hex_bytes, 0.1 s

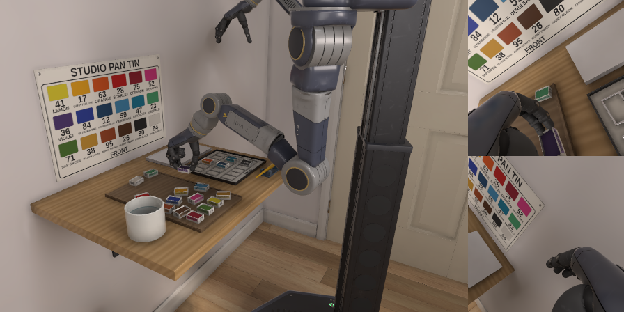R 0 86 1371, 0 100 0, -98 0 18, 96, tips 15 -12 123, 21 106 124, 4 106 125, -13 107 122, -28 104 102. L -151 430 989, -2 100 1, 92 2 -38, 34, tips 15 -22 124, 24 -71 125, 6 -71 125, -10 -41 57, -21 -40 52. Base. Camera 495, 0 37 93, 100 0 0

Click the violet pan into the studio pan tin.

8008008008008008000008008008008008008008008008008008008008008008009098768058077FE871CB7800800800800800800800800800800800800800800800800800800
